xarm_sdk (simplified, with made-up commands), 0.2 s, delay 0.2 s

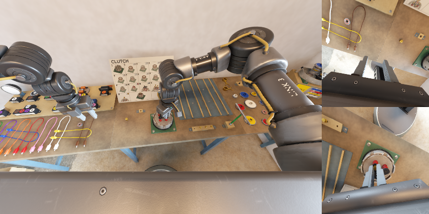R 441 -33 112, 0 0 -100, -69 72 0, 9. L 386 346 193, 0 0 -100, 22 -98 0, 43. Base. Head 0 54. Camera 123 1 639, 58 0 -81, 0 -100 0
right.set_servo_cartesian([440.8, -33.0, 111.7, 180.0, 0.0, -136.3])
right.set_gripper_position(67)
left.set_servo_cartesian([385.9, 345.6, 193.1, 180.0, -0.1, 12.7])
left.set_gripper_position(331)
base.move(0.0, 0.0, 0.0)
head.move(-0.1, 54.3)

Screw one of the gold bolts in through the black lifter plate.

right.set_servo_cartesian([441.0, -33.9, 112.6, 180.0, -0.1, -143.3])
right.set_gripper_position(0)
left.set_servo_cartesian([385.7, 345.2, 193.5, 180.0, -0.1, 12.7])
